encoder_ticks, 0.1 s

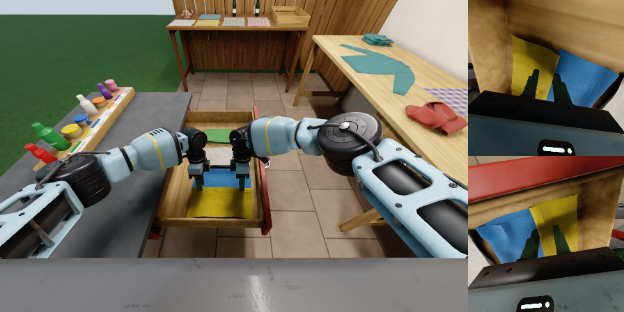R joints 110 -1 -126 55 -54 73 135, 490 -32 721, -40 -1 -92, -92 1 40, 28. L joints 92 20 -87 66 88 -91 -44, 493 137 714, -39 -1 -92, 92 0 -39, 28. Torso joints 400. Base. Head 0 52. Camera 191 0 1297, 61 0 -79, 0 -100 0
3302,2038,614,2671,1429,2877,3586,28,3095,2279,1053,2804,3045,1018,1546,28,400,0,0,2048,2047,2640

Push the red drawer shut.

3362,2067,631,2738,1427,2876,3594,28,3121,2287,1069,2824,3054,988,1558,28,400,0,0,2048,2047,2640
